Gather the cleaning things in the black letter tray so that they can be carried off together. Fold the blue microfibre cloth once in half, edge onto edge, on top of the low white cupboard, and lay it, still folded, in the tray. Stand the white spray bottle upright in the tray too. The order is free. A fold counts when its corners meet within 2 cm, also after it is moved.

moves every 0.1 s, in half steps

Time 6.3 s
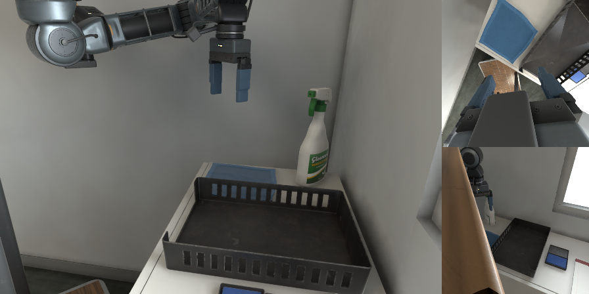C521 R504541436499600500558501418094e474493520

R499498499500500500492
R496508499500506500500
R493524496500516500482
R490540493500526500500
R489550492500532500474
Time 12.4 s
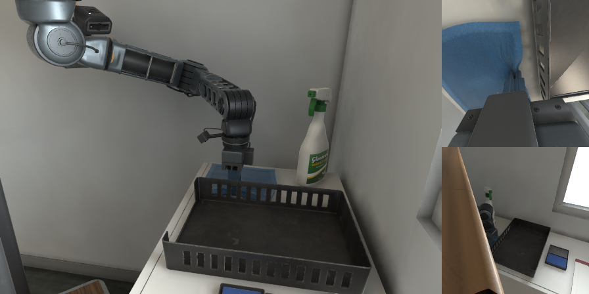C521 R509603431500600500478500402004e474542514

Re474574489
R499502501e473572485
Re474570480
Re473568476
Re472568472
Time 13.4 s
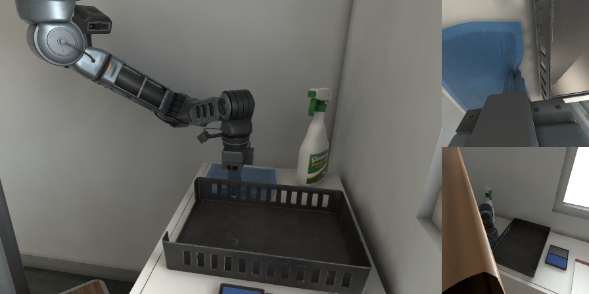C521 R509603431500600500479500402004e465566506

R500484506490500501500e496488521
R500466511480500506500e493474541
R502456516472502506500e486470551
R503452517468502507500e478476554
R502458521466500509500e466496545
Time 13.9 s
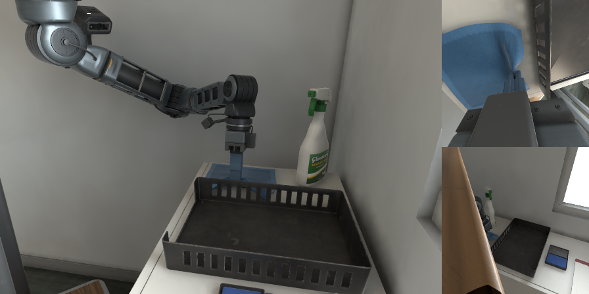C521 R510594435495597478479478405004e462560516

R503466523465500507500
R504472524465500507500
R504474527466500509500
R504480527466500509500
R504484530466500506500
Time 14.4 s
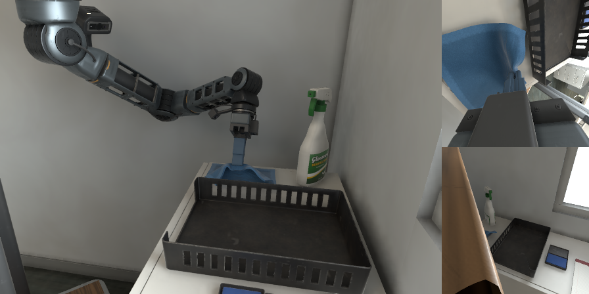C521 R511588442488585448482447417004e451566523

R506486534466500506500
R506488537466500509500
R507494541466500509500
R510502547468500507500
R512512554475500506500
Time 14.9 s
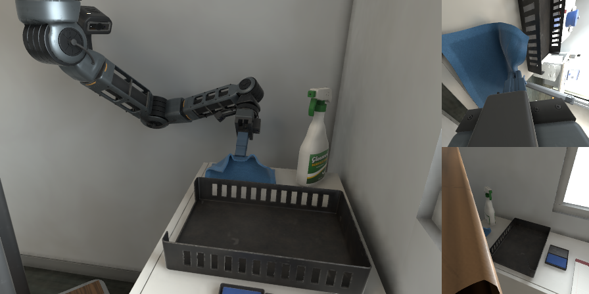C521 R514587454484563424487423438004e441573524

R510522555483500503500
R510534552492500503500
R509544545
R504542532
R503530520501500499500
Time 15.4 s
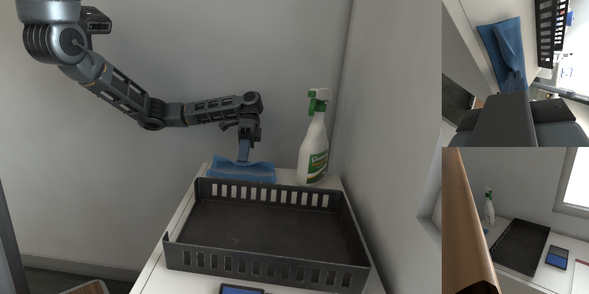C521 R516598466482558421488419443004e438575524

R501516510
hold
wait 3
R499496499500500500516
hold
hold
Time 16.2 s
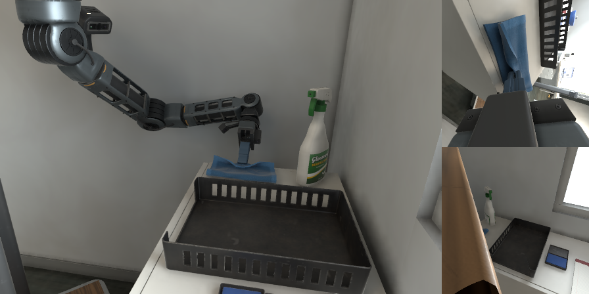C521 R516599467483559421488419442005e438575524

hold
hold
hold
R501492504503500500500
R501482513507500499500
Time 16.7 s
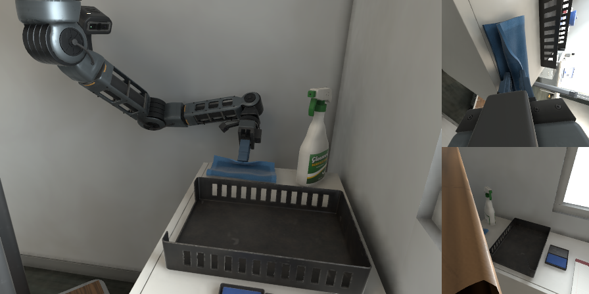C521 R517598468483560422488420441020e438575525

R503474520511500497500
R504470524514500497500
R503474520511500497503
R500484508
hold
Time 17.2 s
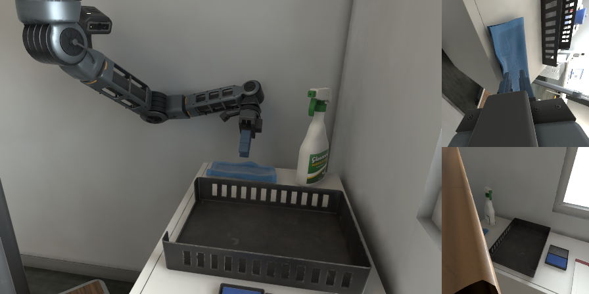C521 R518593472484567427486425435020e440570529

hold
R499498499
hold
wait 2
R499490499
R499478499e501486496
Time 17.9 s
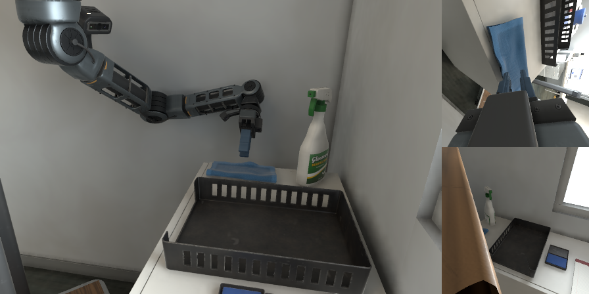C521 R518592472484566427486425435023e440570529

R499466499e501470496
R500454497e501458499
R500446500e503454503
R499450499e501456501
R499454499e500458500
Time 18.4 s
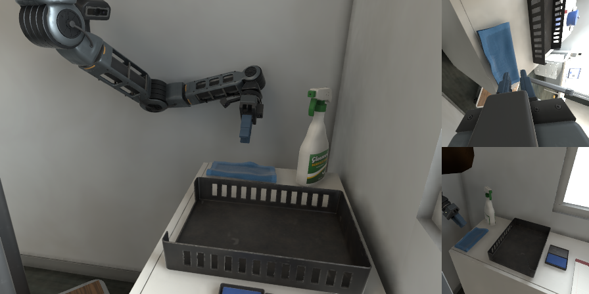C521 R518580472484566427486425435023e440559529

R499456499e501460499
R499456499e501460499
R499458499e500460500
R499456499e500458500
R499458499e500460500
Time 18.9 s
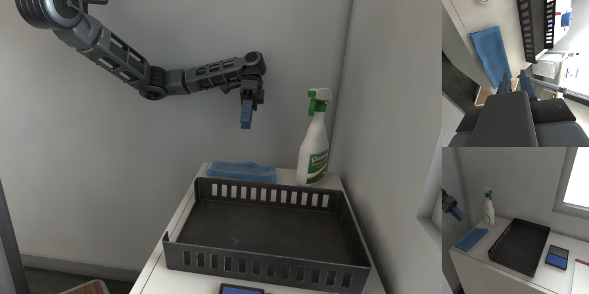C521 R518568472484566427486425435023e440548529

R499460499e501462499
R499458499e501460499
R499456499e500458500
R499456499e500458500
R499464499e500462497
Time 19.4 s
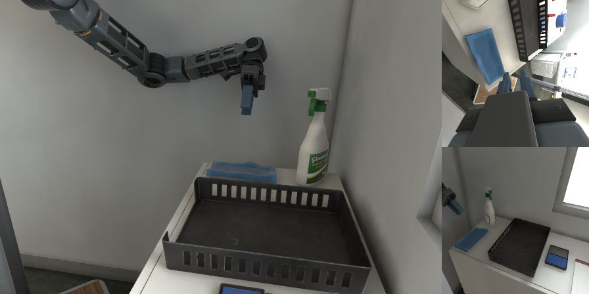C521 R518558472484566427486425435023e440537529

R499476499e499470496
R499488499
R499494499
hold
hold
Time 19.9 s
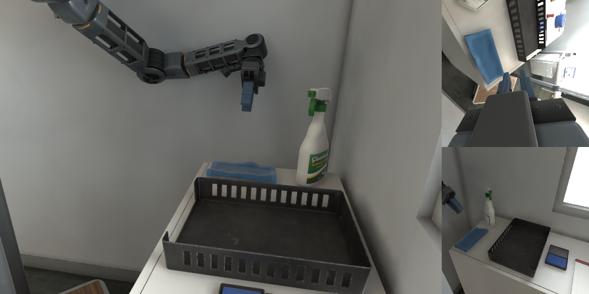C521 R518556472484566427486425435023e440533528

hold
R490508487514500497500
R481522476525500494503
R477528472530500493500
R474530469532500493505
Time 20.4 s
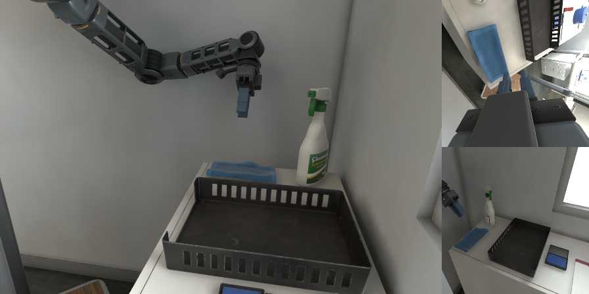C521 R514561468487579441483439422026e438534529

R473532468535500493500
R474532469537500491500
R476530468537500491503
R474530466535500493505e517488500
R473530468535500493500e523486497
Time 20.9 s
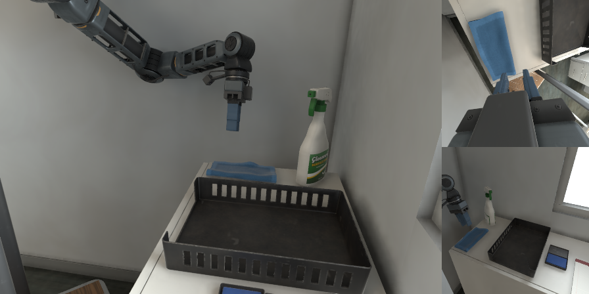C521 R507571459493595471480470407033e440533529

R474528469535500493500e528486491
R473528468535500493500e540476491
R474528469534500491503e548466491
R479522473530500493500e545472486
R483516477524500496500e542474483
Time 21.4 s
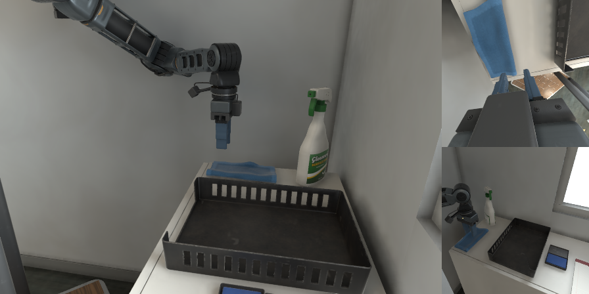C521 R501579452500600502479502402036e450526526

R489508486514500497500e530480490
hold
hold
hold
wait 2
R507506501
